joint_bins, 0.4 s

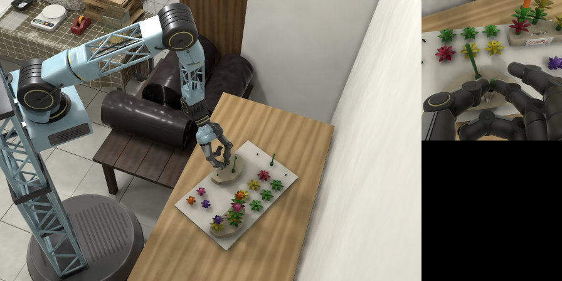R joints 18 63 11 113 71 -56 84, 640 -278 953, 15 -73 -66, -99 -17 -4, 2, tips 0 -15 175, 30 32 178, 0 10 178, -30 -25 119. Torso joints 758. Base. Camera 29 -1176 2470, 32 53 -79, 88 -47 4

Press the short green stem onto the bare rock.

132 127 124 142 113 128 140 0 128 128 128 128 128 128 128 128 128 128 128 128 128 128 128 128
